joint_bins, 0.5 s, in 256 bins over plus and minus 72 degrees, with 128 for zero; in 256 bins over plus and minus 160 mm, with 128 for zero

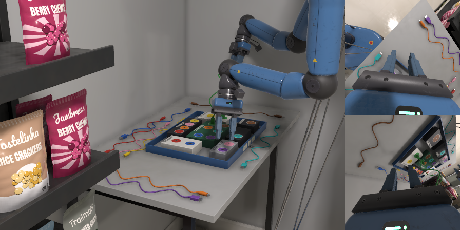R joints 35 18 86 29 -112 -73, 485 -376 1012, 12 47 -87, -75 62 23, 32. L joints -19 -9 104 -24 -108 -45, 340 218 927, -9 44 -89, 87 48 15, 35. Torso joints 837. Base. Camera -52 1526 1468, 38 -86 -33, -92 -40 -1

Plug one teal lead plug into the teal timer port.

123 126 135 97 135 171 86 82 130 102 122 131 128 94 128 128 128 128
